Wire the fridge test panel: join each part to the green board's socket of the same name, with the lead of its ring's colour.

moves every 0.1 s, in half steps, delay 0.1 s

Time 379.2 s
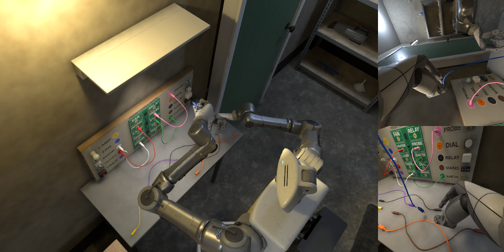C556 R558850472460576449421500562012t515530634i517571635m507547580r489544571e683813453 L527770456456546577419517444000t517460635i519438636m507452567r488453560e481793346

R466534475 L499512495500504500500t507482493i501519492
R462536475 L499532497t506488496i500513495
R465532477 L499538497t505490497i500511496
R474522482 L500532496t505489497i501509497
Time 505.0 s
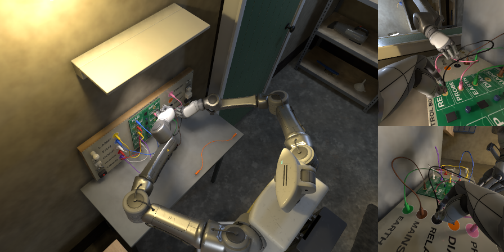C556 R503829491431550553439499421000t516539635i517561636m507549567r489546560e635784476 L481801467447550568422501438000t517461634i517438636m507451567r489453560e469775333

Lt505490497
Lt505490497
Lt505490497
Lt505490497
R498498499500506500500 L496498500501504503500t505490497
R495498501500510500500 L492498502t505490497
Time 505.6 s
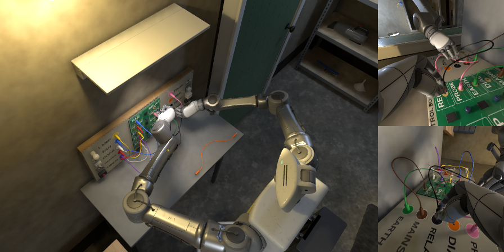C556 R503829491432550553438499421000t516539635i517561636m507549567r489546560e635784476 L481801467447550568421501438000t517461634i517438636m507451567r489453560e469775333

R492496502503508499500 L491498504499504502500t505490497
R492496502 L493498503t505490497
R493496503500502500500 L493498503t505490497
R493498503 L493498503t505490497
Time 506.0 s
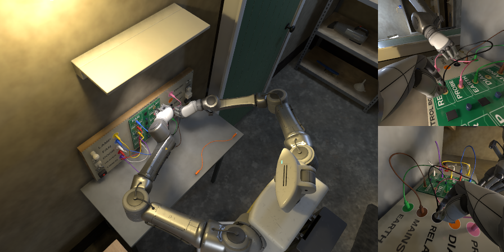C556 R501829493435550557434500425000t516539635i517561636m507549567r489546560e633782476 L479801469448550569420499440000t517461634i517438636m507451567r489453560e469772334

Lt505490497
Lt505489497i502510497
Rt502514495i502487496 Lt505490497i502509497
Rt502513495i502489496 Lt505489497i502510497
